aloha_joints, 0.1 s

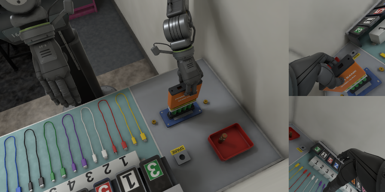R joints 137 5 -113 101 -84 67 -87, 468 75 379, 0 0 -100, 100 0 0, 81, tips 13 -10 103, 18 89 104, 3 90 105, -11 90 102, -24 88 86. L joints 53 84 -61 113 60 -53 39, 493 391 185, 1 1 -100, -100 -2 -1, 23, tips 13 -21 104, 20 -57 105, 6 -57 105, -9 -35 47, -18 -35 43. Torso joints 782. Base. Camera 805 147 774, -50 16 -85, 39 92 -6
[0.919, 1.465, -1.065, 1.980, 1.054, -0.922, 0.678, 0.28, 0.013, -0.021, 0.104, 0.020, -0.057, 0.105, 0.006, -0.057, 0.105, -0.009, -0.035, 0.047, -0.018, -0.035, 0.043, 2.389, 0.086, -1.971, 1.764, -1.464, 1.163, -1.521, 1.00, 0.013, -0.010, 0.103, 0.018, 0.089, 0.104, 0.003, 0.090, 0.105, -0.011, 0.090, 0.102, -0.024, 0.088, 0.086, 0.782, 0.000, 0.000, 0.000]

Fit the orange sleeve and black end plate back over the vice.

[0.901, 1.458, -1.076, 1.973, 1.024, -0.901, 0.692, 0.10, 0.015, -0.042, 0.098, 0.019, -0.046, 0.102, 0.005, -0.046, 0.101, -0.009, -0.036, 0.047, -0.018, -0.035, 0.043, 2.390, 0.087, -1.971, 1.764, -1.464, 1.163, -1.521, 1.00, 0.013, -0.010, 0.103, 0.018, 0.089, 0.104, 0.003, 0.090, 0.105, -0.011, 0.090, 0.102, -0.024, 0.088, 0.086, 0.783, 0.000, 0.000, 0.000]
